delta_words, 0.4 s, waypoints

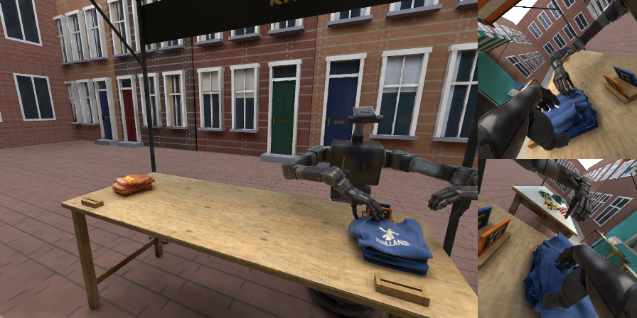R 553 453 860, 21 97 -15, 79 -26 -55, 67, tips 15 6 125, 21 88 126, 4 88 125, -12 89 121, -27 87 110. L 763 370 752, -41 90 15, 85 43 -30, 59, tips 15 -9 124, 21 -84 125, 4 -84 125, -12 -85 122, -28 -87 110. Base. Camera 545, 0 22 98, 100 0 0

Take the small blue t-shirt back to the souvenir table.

R down 7 near 1 open 1t500500500i500499500r500500500l499503499 L right 0 open 1t500500500i500500500m500500500r500500500l500500500 B500500500
